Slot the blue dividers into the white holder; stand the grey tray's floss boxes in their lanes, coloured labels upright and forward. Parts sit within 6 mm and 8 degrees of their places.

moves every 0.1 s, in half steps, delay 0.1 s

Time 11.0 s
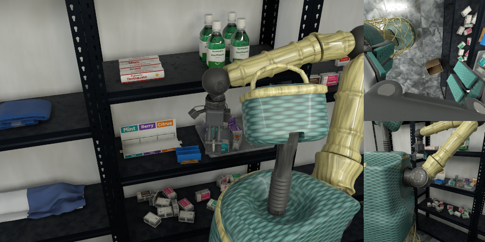C532 R523669485499600500508500600112e640593509

R515498462499484498500e503502501
R507500484
hold
hold
hold
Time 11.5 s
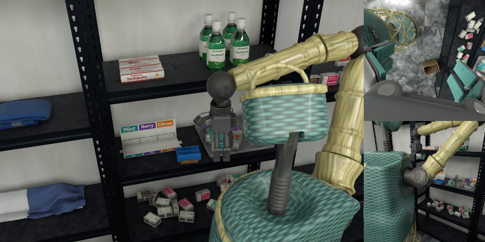C532 R526669478500600500498500600112e641593508

hold
hold
B500500501
B500500505
B500500511
B500500519
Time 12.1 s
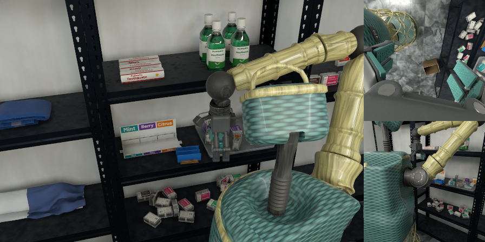C532 R525669477500600500497500600112e640593509

B500500526
R496500497 B500500533
B500500539
B500500545
R497500499500498500500 B500500551
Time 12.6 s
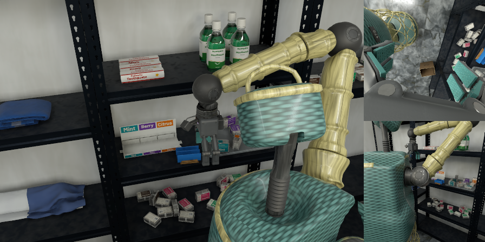C532 R514669472500600500485500599112e626593517

B500500557
B500500562
B500500567
B500500570
B500500573
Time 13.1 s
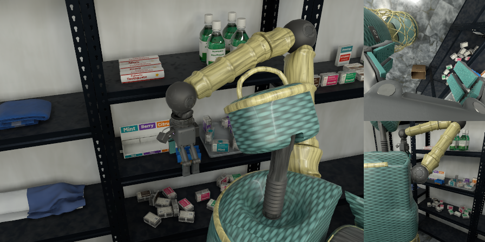C532 R494669460500600500462500592112e594593529

B500500577
B500500580
B500500580
B500500581
B500500582
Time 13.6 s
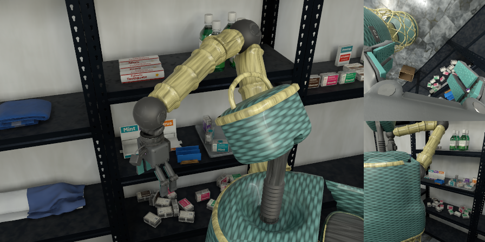C532 R475669437500600500436500577112e550593533

B500500582
B500500582
B500500580
B500500577
R501498497 B500500574
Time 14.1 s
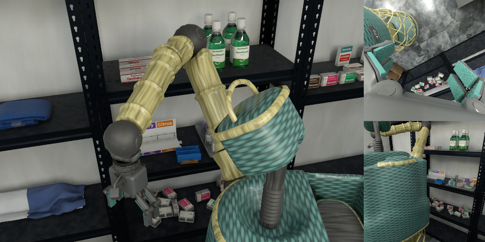C532 R463669409500600500415500553112e504593523

B500500572
B500500568
B500500563
B500500558
R501500502 B500500553
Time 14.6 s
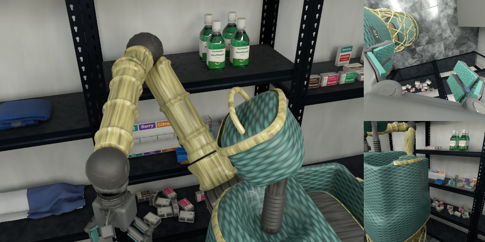C532 R460669383500600500404500529112e469593503

B500500548
B500500542
B500500535
B500500528
B500500521
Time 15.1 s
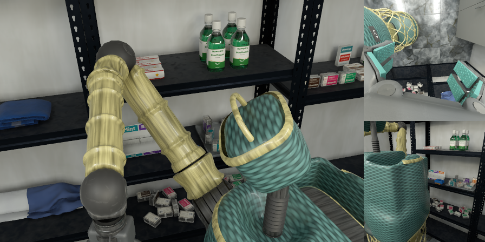C532 R461669367500600500401500513112e450593486

R501500502 B500500514
R501500502500502500500 B500500507
B505500502
R501498502500500500500 B517500500
R496500497 B531500499
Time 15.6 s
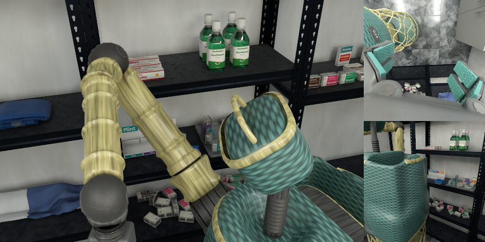C532 R461669363500600500400500510112e444593481

B543500499
B551500500
B554500500
B551500500
R503500501 B543500500
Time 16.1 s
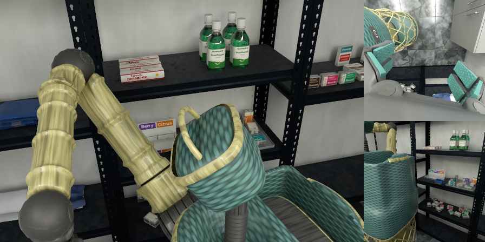C532 R436669353500600500400500510112e423593471

B531500500
B516500500
B505500498
B503500494
B505500489
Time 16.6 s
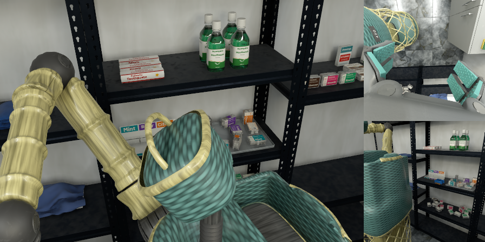C532 R427669349500600500401500510112e410593466

B507500484
B509500478
B511500473
B513499468
B515499463
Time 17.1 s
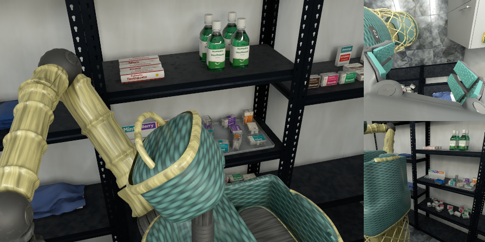C532 R420669355500600500402500518112e413593472

B518499460
R498500501 B520499456
B522499450
B523499446
B525498442
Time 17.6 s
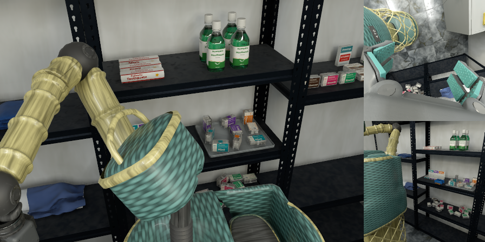C532 R409669370500600500406500535112e422593486

B527498438
B529498437
R500500500 B530498433
B531498430
B532498427
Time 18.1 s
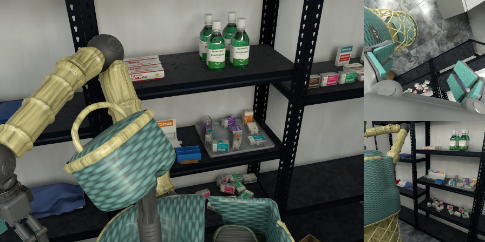C532 R397669394500600500418500557112e439593503

B533497424
B534497422
B535497421
B536497419
B536497419
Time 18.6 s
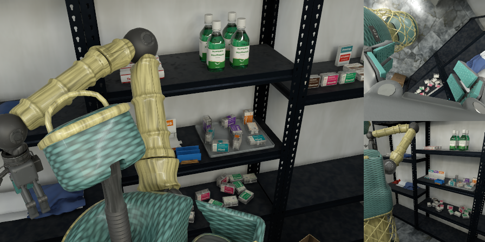C532 R392669425500600500439500579112e464593517

B536497417
B536497417
B537496417
B537496417
B536497419
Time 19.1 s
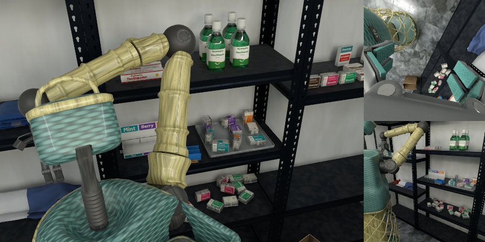C532 R397669460500600500468500595112e495593523

B536497420
B535496420
B535496420
B534497424
B533497427
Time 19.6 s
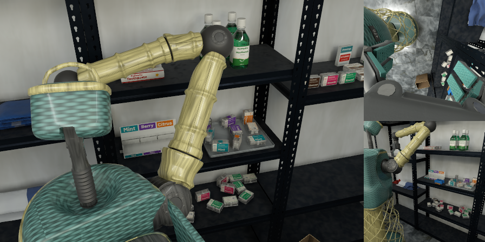C532 R413669490500600500499500600112e525593519

B532497428
B530497432
B529497435
B528497440
B527497444
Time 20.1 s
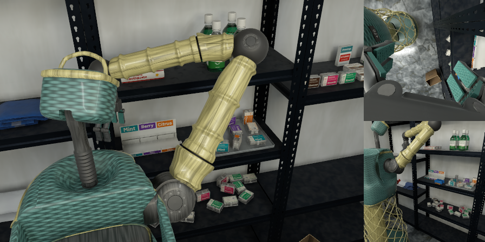C532 R434669511500600500528500596112e550593507

B525498448
B523498453
B521498456
B519498460
B517498465
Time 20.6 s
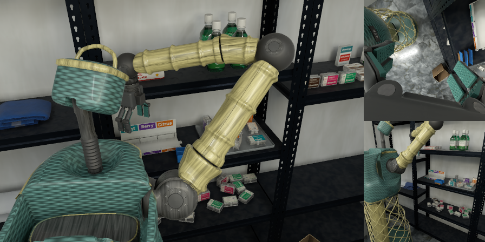C532 R453669522500600500547500588112e567593494

B515499469
R497500499 B513499474
B511499477
B509499481
B506499485
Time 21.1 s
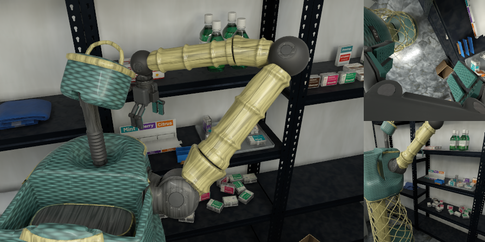C532 R464669528500600500557500582112e574593485

B504499490
R497498499 B502499493
hold
hold
hold
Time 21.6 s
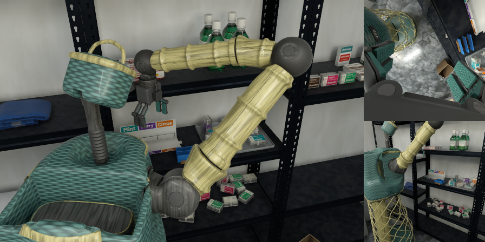C532 R466669528500600500559500581112e576593483

hold
R498500501
hold
hold
R507504505497500502500 B500500500
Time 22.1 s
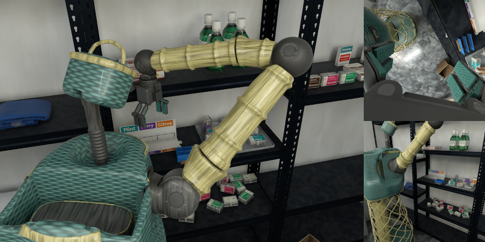C532 R467669528500600500559500581112e576593483

R517508514496500505500
R535518526492502509500
R552530535490504515500
R570544543491506521500
R582554548495508524500e593610482
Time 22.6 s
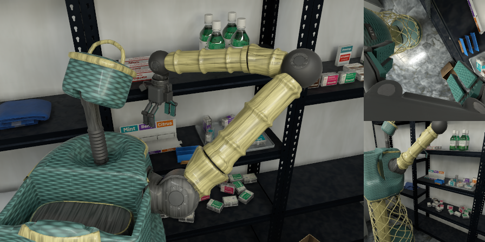C532 R476674535490599493560511579112e585602483

R588562549500512525500
R586568550505516525500
R580572549510518522500
R575576552514520517500
R569580558517524514500
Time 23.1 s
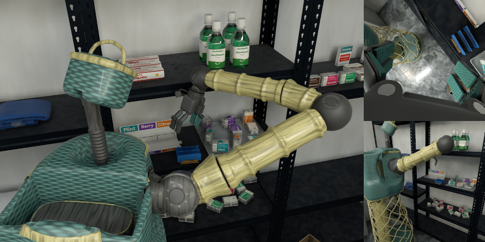C532 R500693549467594499566524571112e609634473

R565582562519526513500e538590458
R561584564521528509500e533584461
R560582565523532508500e525574463
R557582564525532507500
R553580562525532507500
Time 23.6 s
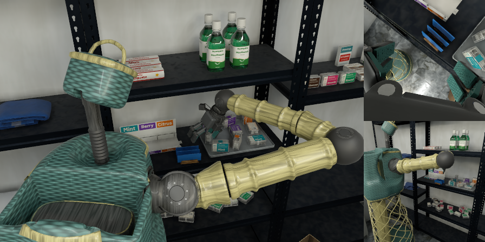C532 R518716566460588525580521555112e619657462

R546570552525530507500
R536554544522524506500
R524534530515516506500
R514522517509510504500
R505508509
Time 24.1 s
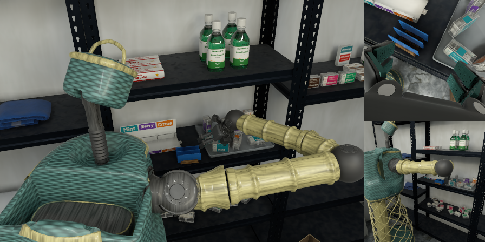C532 R529732578462580547589519541112e622669456

hold
hold
hold
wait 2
R497498502
hold
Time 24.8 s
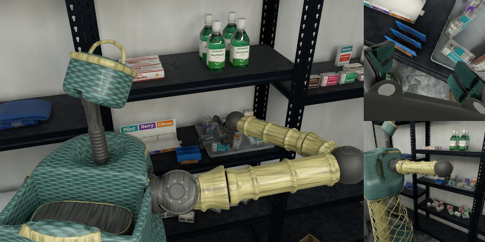C532 R529733578462579549590519540112e622670455

hold
R497498499
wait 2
Re502512499
hold
Re502520499
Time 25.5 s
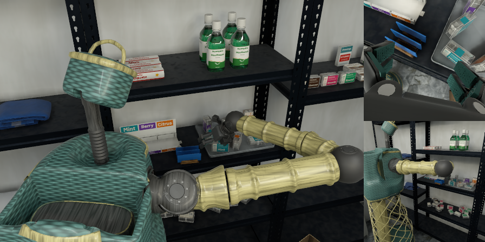C532 R529733579462579549590518540112e622671455

hold
Re503518496
hold
Re502518499
hold
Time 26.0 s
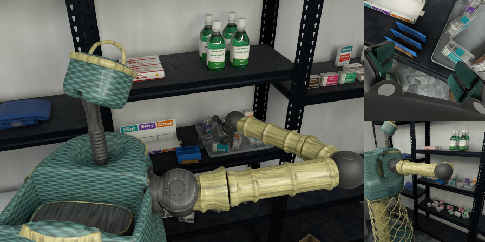C532 R529733579462579549590519540112e622675455

Re502518499
hold
Re500512500
hold
Re502516499
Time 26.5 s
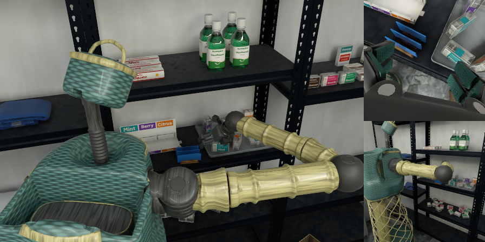C532 R529733579462579549590518540112e623679455

hold
Re502514499
R498500501
Re501512502
hold
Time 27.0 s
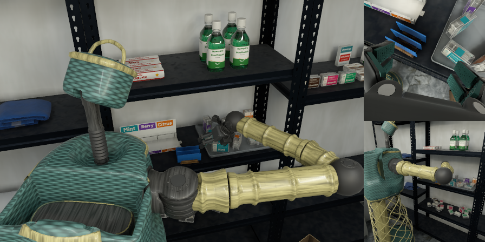C532 R529733579462579549590519540112e623682455

hold
hold
hold
R496500500498498497500
R494502501495494491500
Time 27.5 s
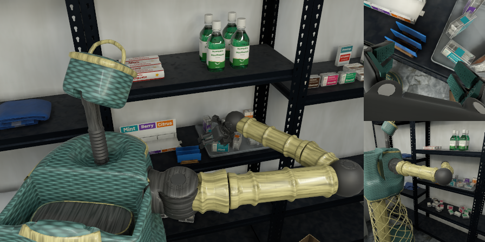C532 R529733579463579548590518540112e623683455

R490504503490488483500
R487508505485482474500
R478512510477472467500e484484598
R471516514472462463463e473478623
R465522520469450462500
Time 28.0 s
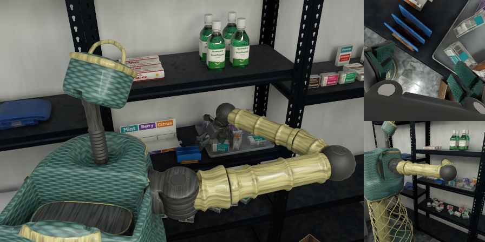C532 R525735580474592530583506555112e621680470

R456522525469440465460
R446526530475430473460
R441526538482424480460e438490627
R441522542492424486460
R444516543501428490500
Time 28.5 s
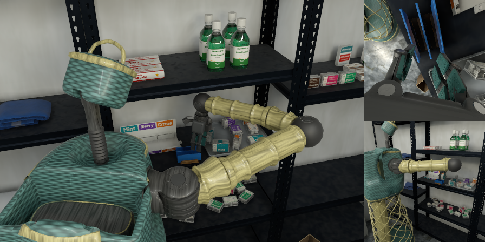C532 R512742589492600499535504593037e607673506

R452506536505440493500e459494562
R459498530506452494500e468498545
R473494522506468494500e475496533
R485494513504482495500
R491496505501492497500
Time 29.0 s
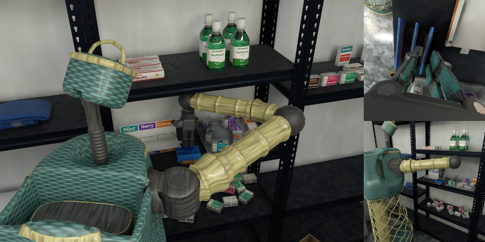C532 R501743597499600500490500599020e596672523

hold
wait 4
R500500500
hold
R499500498
R499500498
